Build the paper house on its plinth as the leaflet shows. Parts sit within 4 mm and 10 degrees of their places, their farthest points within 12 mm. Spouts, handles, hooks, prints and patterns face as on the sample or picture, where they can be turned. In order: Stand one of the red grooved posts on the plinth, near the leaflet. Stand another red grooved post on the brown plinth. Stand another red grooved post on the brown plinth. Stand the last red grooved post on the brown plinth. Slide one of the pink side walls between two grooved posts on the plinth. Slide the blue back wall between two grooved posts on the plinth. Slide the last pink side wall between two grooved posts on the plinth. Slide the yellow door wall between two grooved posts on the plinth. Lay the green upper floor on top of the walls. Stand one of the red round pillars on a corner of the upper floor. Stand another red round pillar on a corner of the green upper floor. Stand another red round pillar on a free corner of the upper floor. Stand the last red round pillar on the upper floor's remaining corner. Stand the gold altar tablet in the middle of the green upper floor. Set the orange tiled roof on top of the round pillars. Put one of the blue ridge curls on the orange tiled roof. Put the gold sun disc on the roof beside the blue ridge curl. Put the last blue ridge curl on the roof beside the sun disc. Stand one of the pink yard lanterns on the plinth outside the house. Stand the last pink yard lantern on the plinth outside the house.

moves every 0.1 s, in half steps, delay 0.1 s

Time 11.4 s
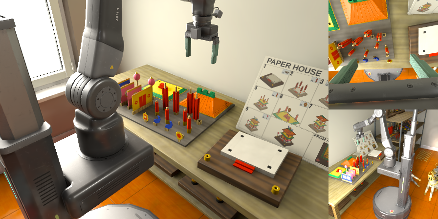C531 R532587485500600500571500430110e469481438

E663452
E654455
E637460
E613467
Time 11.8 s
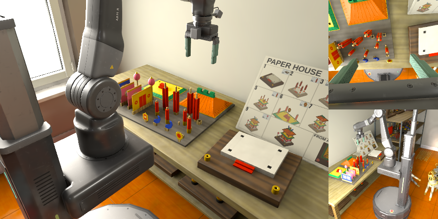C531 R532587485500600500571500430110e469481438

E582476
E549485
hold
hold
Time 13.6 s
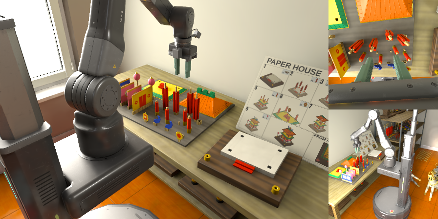C531 R514613502500600500575500434043e471487457

R472550523
R485532511
R494514502
hold
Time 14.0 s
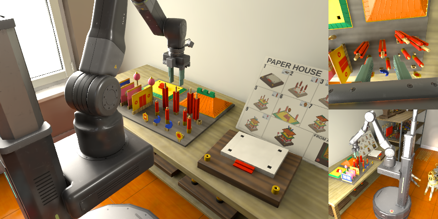C531 R510621506500600500576499435043e471491463

hold
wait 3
R499496496
hold
hold
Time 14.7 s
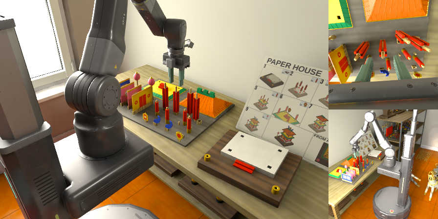C531 R510621506500600500576500435043e471490463

hold
R500508500
R500520500
R500540500
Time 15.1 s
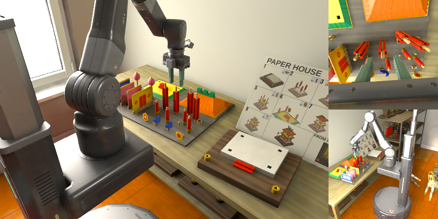C531 R510622506500600500576500435043e471491463

R500556500
R500564500501498502500
R500562500
R499546498
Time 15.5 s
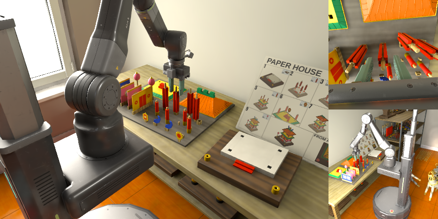C531 R510636506499600500576500435043e476498473

R499528498
R499512498
hold
hold
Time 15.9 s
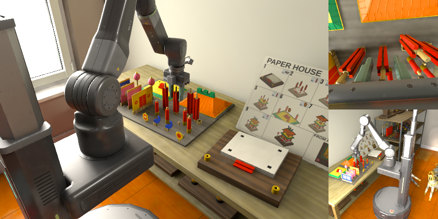C531 R510640506500600500576500435043e478500476

R499498498500500500472
hold
hold
hold
hold
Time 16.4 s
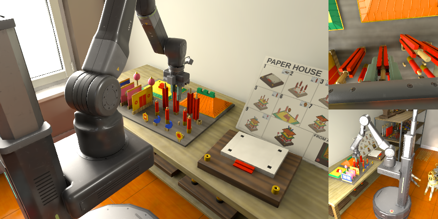C531 R510640506499600500576500435019e478500476

hold
R500498497500500500494
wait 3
R500486500
R500468500
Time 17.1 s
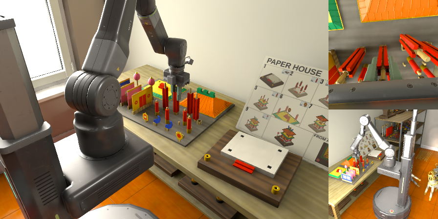C531 R510640506499600500576501435019e477500475

R499440498
R501416494
R510402480
R523404461
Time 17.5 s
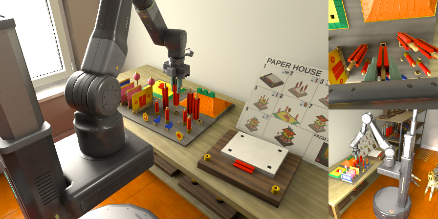C531 R511626505500600500576500435019e473491464

R538422437
R549442422
R558460413499500498500
R562470409
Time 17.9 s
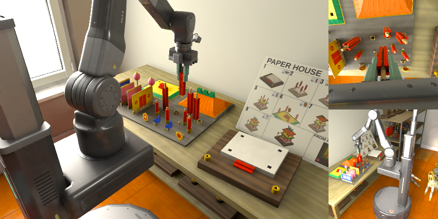C531 R519611492499600501576501435019e472484448

R567480409
R571488411
R573494414
R577500416
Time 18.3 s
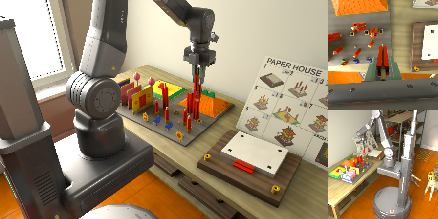C531 R534607473500600500576500435019e477483440

R580504419500498500500
R584508421
R586512424
R587514429
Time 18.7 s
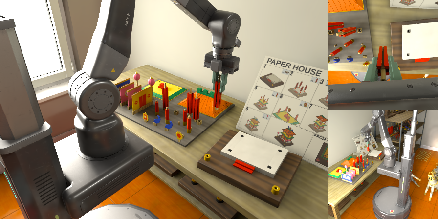C531 R551608456499600501577501436019e489486436

R587518433
R589520435
R591524438499498498500
R592528443
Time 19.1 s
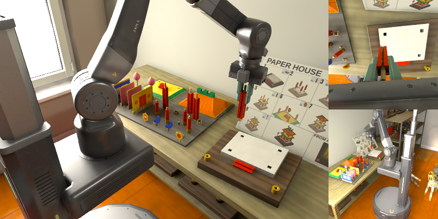C531 R568611443499600501577501436019e500491434

R593534447
R590540451
R581548458499500498500
R567552466
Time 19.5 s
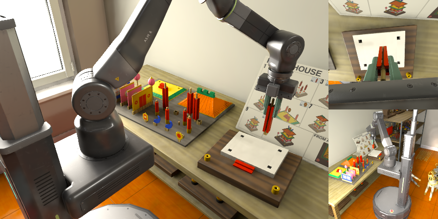C531 R588618432499600500578501437019e516502431

R542544479
R520532490
R504516499
hold
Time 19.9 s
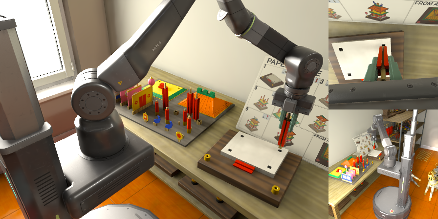C531 R599628427500600500578500437019e526512429

hold
hold
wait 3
R497498502
hold
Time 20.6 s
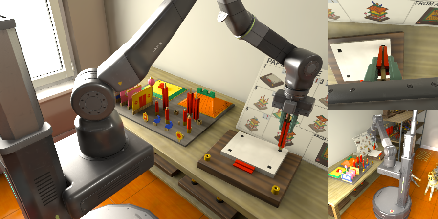C531 R599629427500600500578500437019e527512429

R496498501
hold
hold
R497500500
R499504498
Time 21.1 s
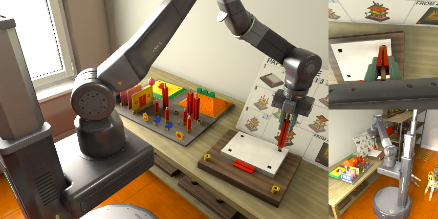C531 R598629427500600500578500437019e527512429

R499508498500498500500
R499508498
R497508500
R497508500
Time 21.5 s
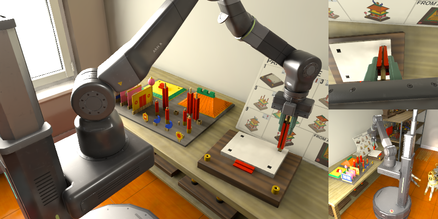C531 R599631427500600500578500438019e527513429

R498508501
R498510501
R497514500
R497516500
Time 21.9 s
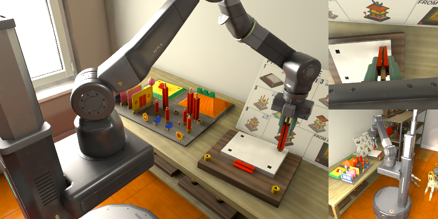C531 R599632427500600500578500438019e528514430

R497516500
R496518501
R496520501
R497520500
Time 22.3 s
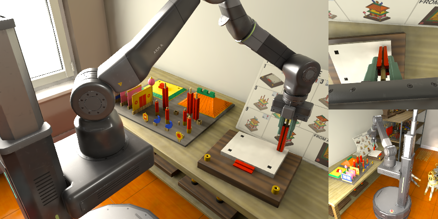C531 R599634427500600500578500438019e529515430

R497518500
hold
hold
R497510500500500500517
R497506500
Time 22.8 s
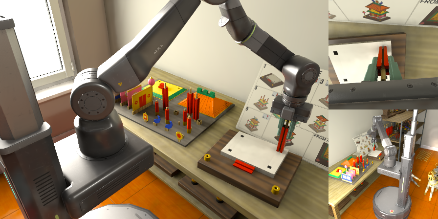C531 R599635427500600500578500438019e529515430

R496504501
hold
hold
hold
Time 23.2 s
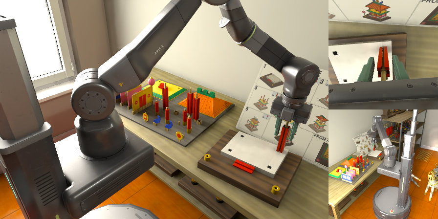C531 R598636427500600500578500438036e529515430

hold
hold
R500484500
R500468500
R497440500
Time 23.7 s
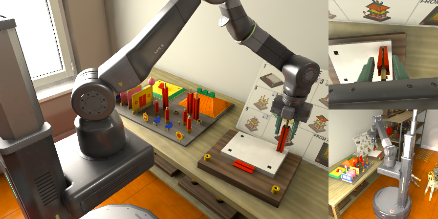C531 R599632427500600500578500438036e528514430

R497420500500500500506
R497414500
R494426502
R479446518
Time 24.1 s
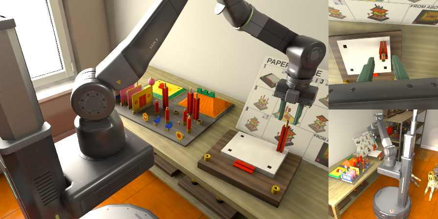C531 R598618427500600500578500438037e523508429

R460464537
R437476553
R424480566500502500500
R416486572
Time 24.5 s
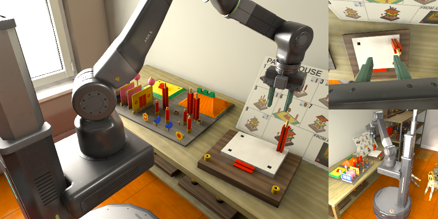C531 R589611435500600500578500437042e514501431

R414490573
R416492572
R417494573
R414496573
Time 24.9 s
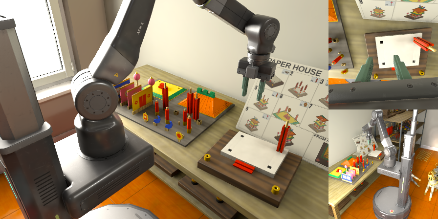C531 R571609451500600500578500437042e502493437

R414496573
R416498572
R417500573
R417502573
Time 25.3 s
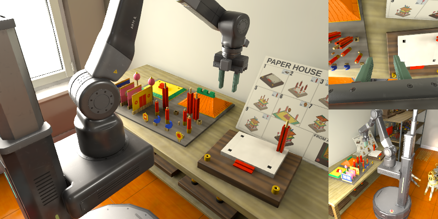C531 R552609469500600500578500437042e488488443

R416502572500502500500
R416502572
R416504572
R416506572503500500500
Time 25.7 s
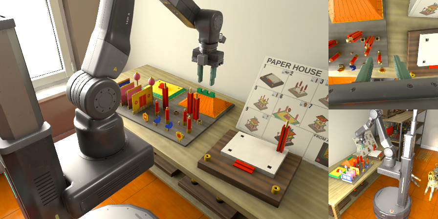C531 R536609482500600499577499436042e481487447

R417508573
R418510570
R419514572
R419516572
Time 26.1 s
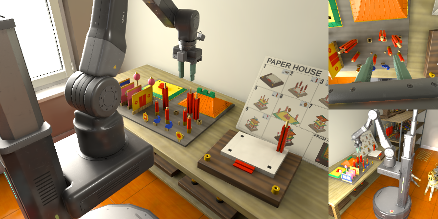C531 R516612500500600500577499436042e471487455

R421520571501502502500
R426526564
R434532556
R457530536
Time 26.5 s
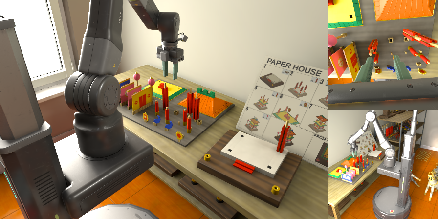C531 R501618514500600500576500435042e465490464

R477526517
R492514503
hold
R500498497
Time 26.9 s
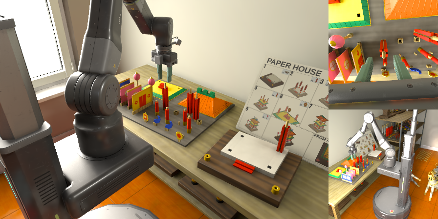C531 R498621517500600500576500435042e465492467

hold
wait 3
R502500496
hold
hold
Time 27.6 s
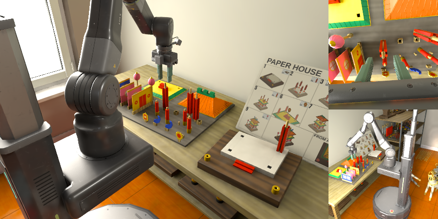C531 R498622516500600500576500435042e465492467

hold
R499506498
R499518498
R499540498
R500556500
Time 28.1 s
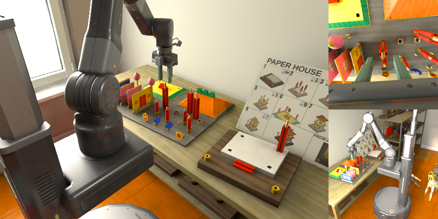C531 R498623516500600500576500435042e466492469

R500562500
R500560497
R500546497
R500528497
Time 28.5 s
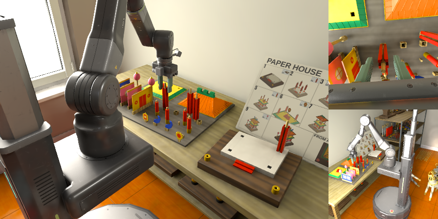C531 R498636516500600500576500435042e468499477

R499510498
R499502498
hold
R500498497500500500472
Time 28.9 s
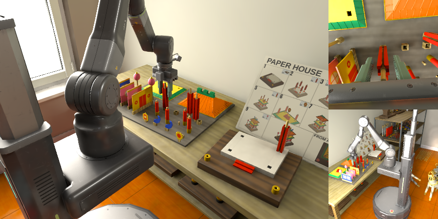C531 R498640516500600500576500435042e469501480

hold
hold
hold
hold
hold
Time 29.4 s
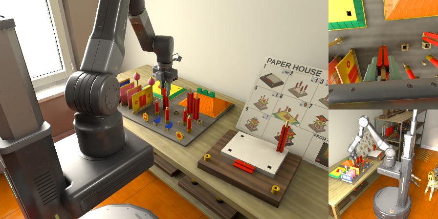C531 R498640516500600500576500435019e469501480

hold
R499498498500500500494
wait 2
R499486498
R500468497
R506440488
R513422473
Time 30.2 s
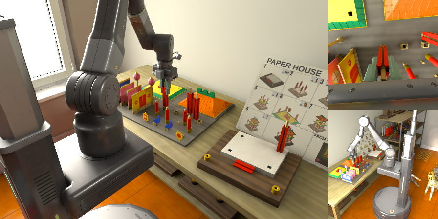C531 R498636516500600500576500435019e468497475

R525420449
R537430428
R547442416
R554454411
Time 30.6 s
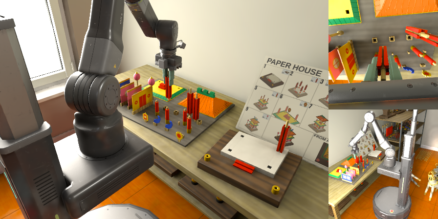C531 R503621507500600500576501435019e468490463

R561464411
R565472413499498498500
R570478413
R574484416
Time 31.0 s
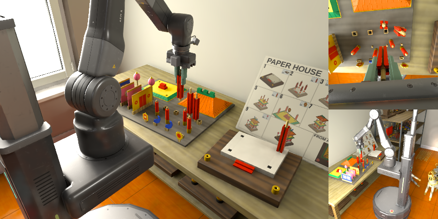C531 R517612486500600500577501436019e472484446

R580490419
R583494424
R588500428
R592504433499498498500
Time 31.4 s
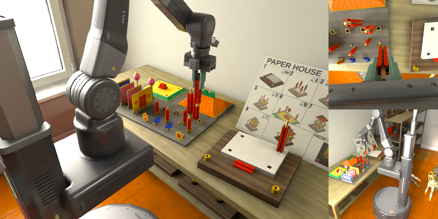C531 R532611471500600500577501436019e477484442

R593512437
R593518441
R595528447
R593538454
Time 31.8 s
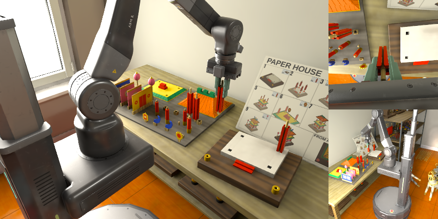C531 R552613458500600500577500437019e490488439

R580552464
R563560471
R537554483
R515538494
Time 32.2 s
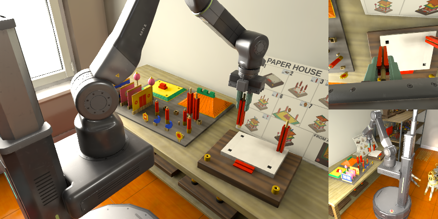C531 R569623450500600500577500437019e507497440

R502518499
hold
hold
hold
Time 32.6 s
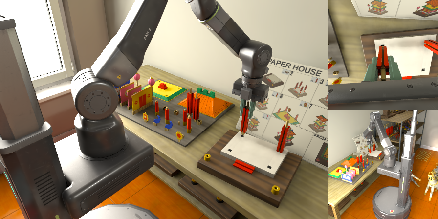C531 R571628449500600500577500437019e511500441

hold
hold
R497498502
hold
R497498502
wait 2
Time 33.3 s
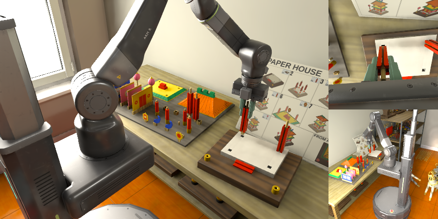C531 R571628449500600500577500437019e510500441

hold
R497502500
R497506500
R497508500
R497510500
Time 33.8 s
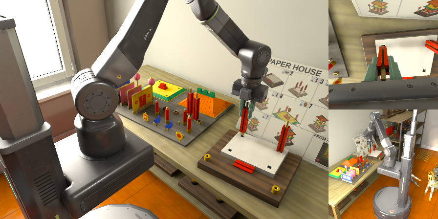C531 R571629449500600500577500437019e511501441

R499510498
R499510498
R497508500
R497510500
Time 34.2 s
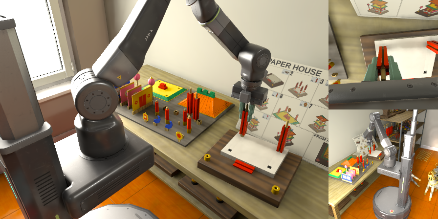C531 R571632449500600500577500437019e512502442

R497512500
R497514500
R497516500
R497520500
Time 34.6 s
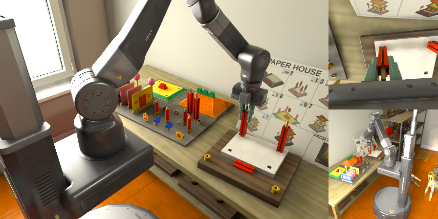C531 R571633449500600500577500437019e513503442

R497520500
R497520500
R497518500
hold
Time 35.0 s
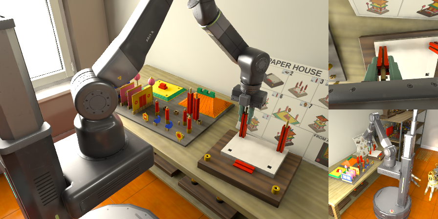C531 R571635449500600500577500437019e514504442

hold
R497510500500500500517
R497506500
R497504500
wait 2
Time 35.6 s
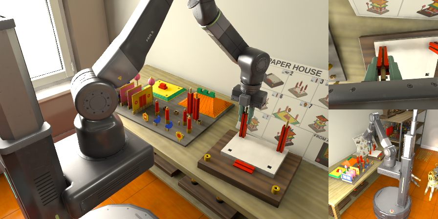C531 R571635449500600500577500437025e514504442

hold
hold
hold
R497484500
R497466500
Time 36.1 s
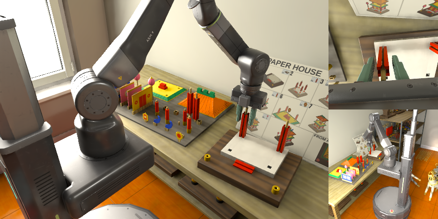C531 R571634449500600500577500437036e514503442

R497436500
R497412502500498500506
R490402510500492500500
R481408521500484500500
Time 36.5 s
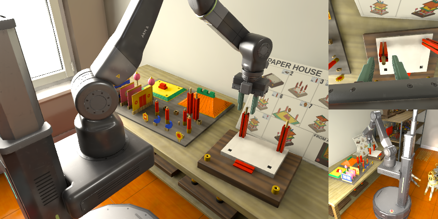C531 R570618450500600500579500439036e504495439

R469430535500474500500
R459454545500466500500
R455474550500462500500
R453484552500460500500
